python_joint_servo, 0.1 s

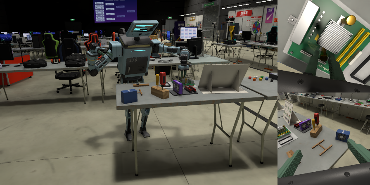R joints 16 46 70 141 -74 88 -15, 319 -388 356, 78 50 -36, 59 -79 18, 110. L joints 101 67 -84 103 -96 85 42, 479 388 86, 0 -1 -100, 10 -100 1, 25. Torso joints 424. Base. Camera 2365 -804 611, -90 32 -30, 35 94 -2
right.servo_j([0.275, 0.802, 1.220, 2.464, -1.284, 1.540, -0.259])
right.gripper.move(0.110)
left.servo_j([1.767, 1.164, -1.460, 1.794, -1.680, 1.483, 0.727])
left.gripper.move(0.025)
torso.move(0.424)
base.move(0.000, 0.000, 0.000)

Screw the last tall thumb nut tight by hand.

left.servo_j([1.767, 1.164, -1.460, 1.794, -1.680, 1.483, 0.721])
left.gripper.move(0.000)
